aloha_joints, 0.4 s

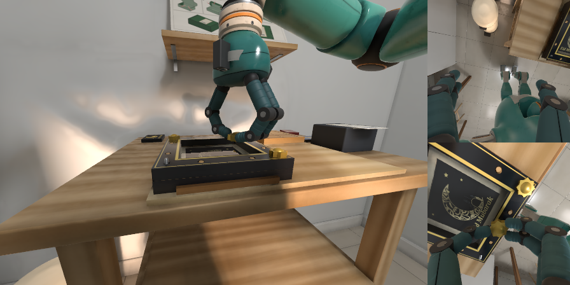R joints 100 68 -50 133 99 -101 -113, 377 -153 874, -1 0 -100, -93 -37 1, 20, tips 0 -20 128, 12 17 130, -12 16 130. L joints 149 83 -76 120 -50 104 -15, 359 192 1070, 0 0 -100, 0 -100 0, 126, tips 0 75 145, 12 -74 147, -12 -74 147. Torso joints 351. Base. Camera 178 -35 924, 91 -36 -22, -37 -93 0
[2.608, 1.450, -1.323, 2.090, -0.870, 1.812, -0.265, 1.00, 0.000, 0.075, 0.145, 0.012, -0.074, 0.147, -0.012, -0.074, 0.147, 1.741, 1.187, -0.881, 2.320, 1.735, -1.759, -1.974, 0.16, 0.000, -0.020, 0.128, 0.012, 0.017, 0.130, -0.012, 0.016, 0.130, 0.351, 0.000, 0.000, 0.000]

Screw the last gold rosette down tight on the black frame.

[2.603, 1.451, -1.326, 2.094, -0.872, 1.807, -0.266, 1.00, 0.000, 0.075, 0.145, 0.012, -0.074, 0.147, -0.012, -0.074, 0.147, 1.885, 0.900, -1.015, 2.182, 1.680, -1.761, -2.507, 0.04, 0.000, -0.014, 0.126, 0.012, 0.010, 0.127, -0.012, 0.011, 0.128, 0.353, 0.000, 0.000, 0.000]
